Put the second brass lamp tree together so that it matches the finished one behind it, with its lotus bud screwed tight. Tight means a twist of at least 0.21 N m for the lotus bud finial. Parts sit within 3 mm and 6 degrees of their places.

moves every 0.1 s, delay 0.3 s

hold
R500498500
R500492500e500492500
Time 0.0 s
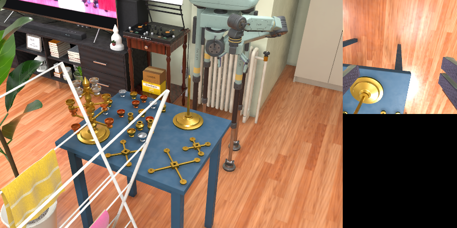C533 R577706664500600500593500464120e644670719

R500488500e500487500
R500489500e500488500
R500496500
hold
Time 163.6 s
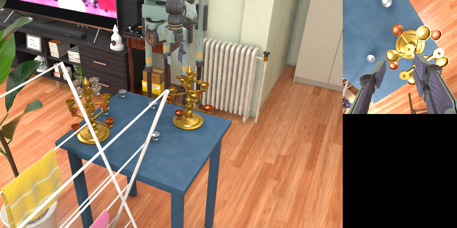C533 R499679629501600500591499541052e526657708

R482555524
R482555525
R482554524
R482555524
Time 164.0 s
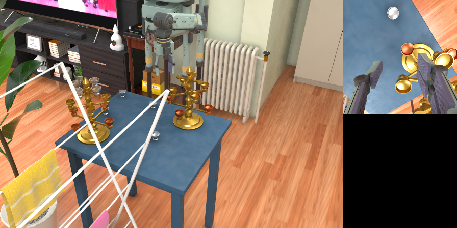C533 R489701639501600499591499541057e537665712

R482554524
R484549522
R485543519e506514500
R489532514
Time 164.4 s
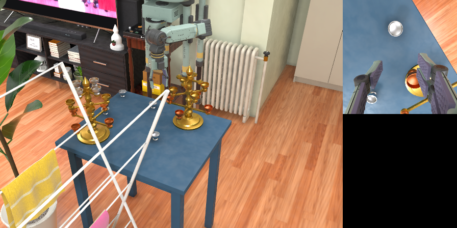C533 R481724649501600499591500541057e544674714

R492523510
R496513506
R498506503
R500502501
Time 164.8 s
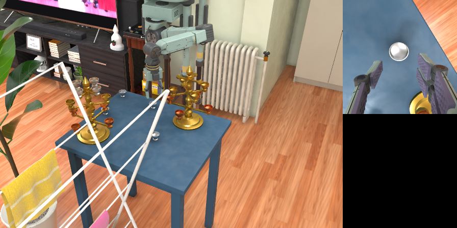C533 R476740656501600500591500541057e546679713

hold
hold
R500508500
R500516500
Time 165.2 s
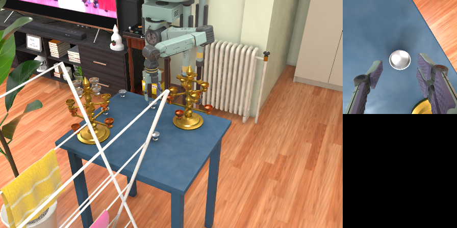C533 R475743657500600500591500541057e546680713

R500519500
R500518500
R500515501
R500510500500501500460
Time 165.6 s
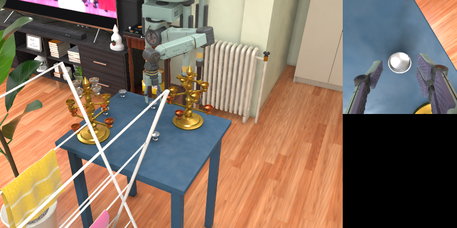C533 R475748657500600500591500541057e546682713

R500505500500500500460
R500501500500500500460
R500500500500500500460
R500500500500500500460
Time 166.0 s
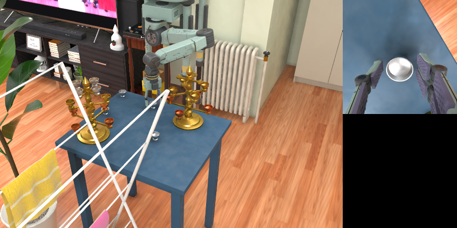C533 R475753657500600500591500541049e546685712

R500500500
hold
hold
R500498500
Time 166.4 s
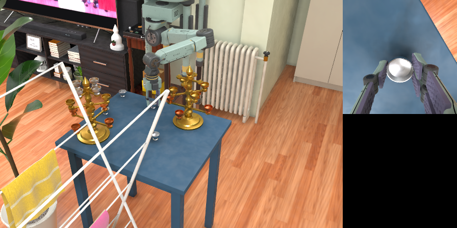C533 R475753657500600500591500541038e546685712

R500488499
R502474498
R508460494500497500500
R514452489500494500500
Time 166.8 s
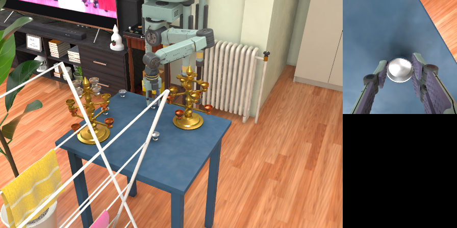C533 R475751657500600500591500541038e546684713

R519446485500493500500
R521446484501493500500
R521446483500492500500
R520447483500492500500
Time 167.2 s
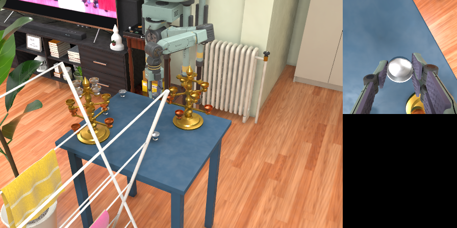C533 R480732653500600500588500547038e546675716

R521445483500492499500e489481499
R521445483500492499500e488489493
R523447482500492499500e486489491
R525452480500493499500e484489490
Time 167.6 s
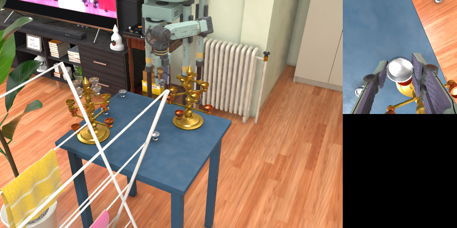C533 R489708646499600500582500557038e542667716

R528463478500493499500e484490490
R529476476499494499500
R526489479499495499500
R519498485
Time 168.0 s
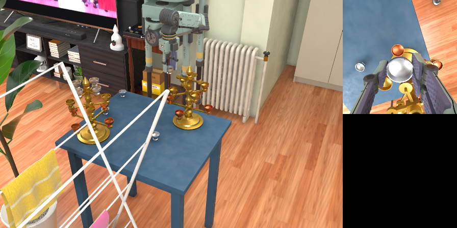C533 R500688638499600501576500566038e536662712

R511502492500498499500
R505502495
R501501498
hold
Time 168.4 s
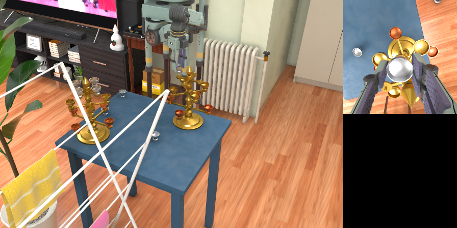C533 R508685631500600500572500569038e533662710

hold
R501504501
R501508501
R500509501
R500509500
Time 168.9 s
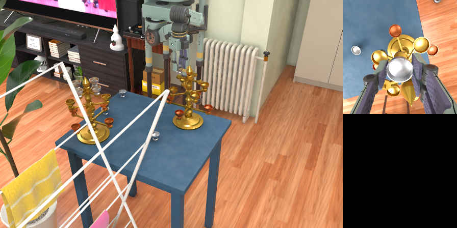C533 R508686631500600500572500570038e533662709

R500509500
R500508500
R500505500
R500502500
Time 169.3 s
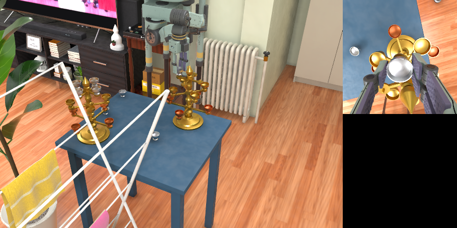C533 R508690631500600500572500570038e535664710

hold
hold
R500501500500500500516
hold
hold
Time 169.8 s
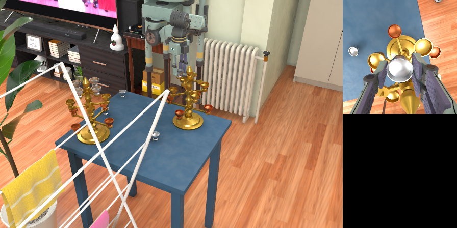C533 R508691631500600500572500570038e535664710

hold
hold
hold
R499493500
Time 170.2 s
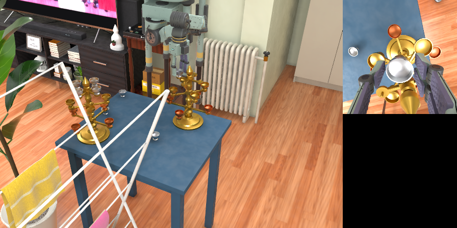C533 R508692631500600500572500570054e536665710

R498480500
R483477502
R460487505
R442501507500500499503
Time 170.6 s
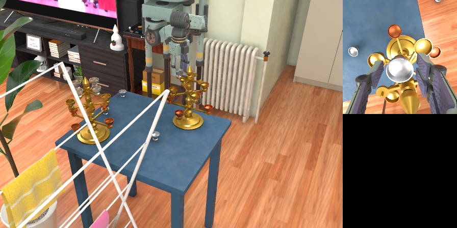C533 R508690631500600500572500570054e534663710

R436510508
R439518507
R441527507500500501500
R445534506
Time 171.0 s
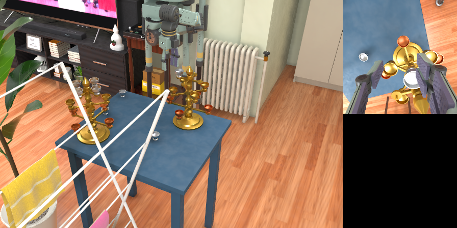C533 R490686633501600500572499570057e528661706

R449539506
R450541506
R449543506
R451542506
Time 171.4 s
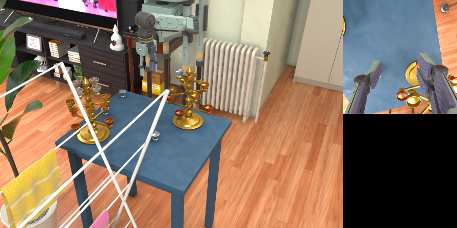C533 R466698636501600500572499570057e522665699

R451543506
R450542506
R450542506
R452541506
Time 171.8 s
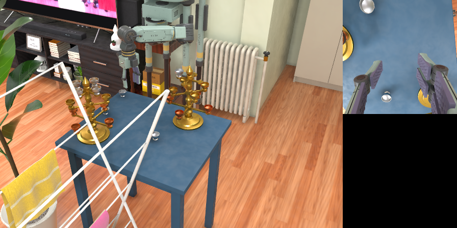C533 R445716639501600500572499570057e513672691

R457537505
R464530504
R472524503
R483515502
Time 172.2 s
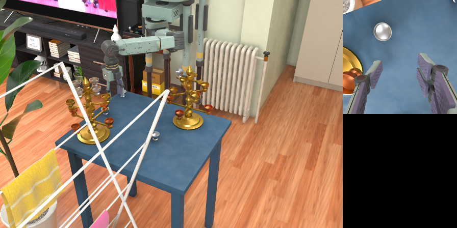C533 R424734642501600500572499570057e500680685

R491508501
R497503500
R499500500500500501500
hold
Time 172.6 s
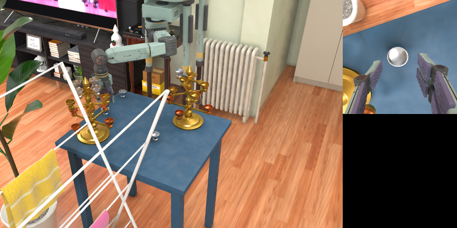C533 R413742643501600500572499570057e494683682

hold
R500500500
R500504500
R500512500
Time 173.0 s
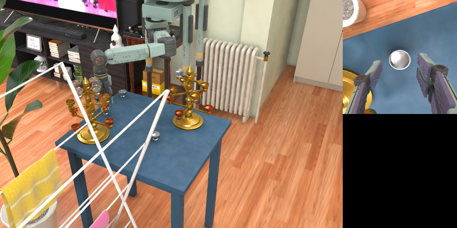C533 R413743643500600500572500570057e494684682

R500518500
R500519500
R500516500
R500513500
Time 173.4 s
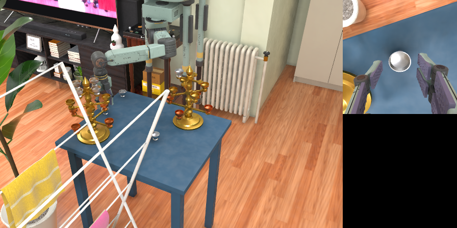C533 R413747643500600500572500570057e494686682

R500507500500500500460
R500503501500500500460
R500501501500500500460
R500500500500500500460
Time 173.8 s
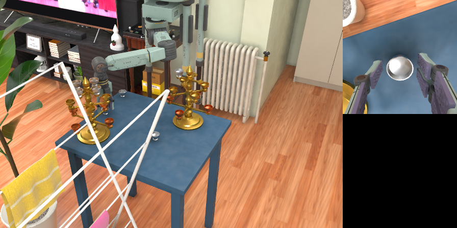C533 R413753643500600500572500570056e494688681

R500500499500500500460
R500500500500500500490
R500500500500500500490
R500500500500500500490
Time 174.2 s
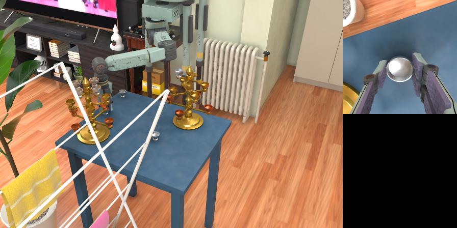C533 R413753643500600500572500570039e494688681

R501493500
R502480499
R513469495500496500500
R530463489500488500500
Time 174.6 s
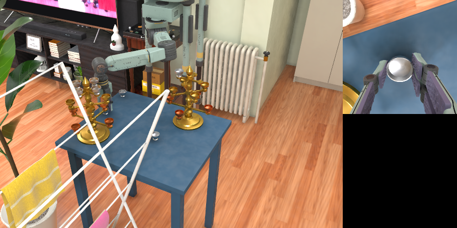C533 R413752643500600500572500570038e495688682

R543464484500482500500
R548465482500480500500
R548466482500480500500
R551466481500479500500
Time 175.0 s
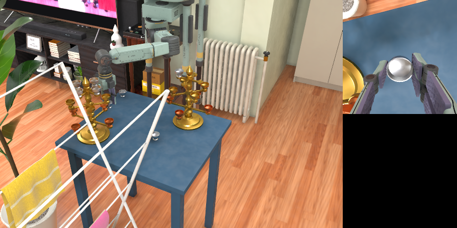C533 R424738639500600500560500580038e502681685

R550466481500480499500
R550466481500480499500e515481514
R550466481500479500500e512481513
R550466481500479500500
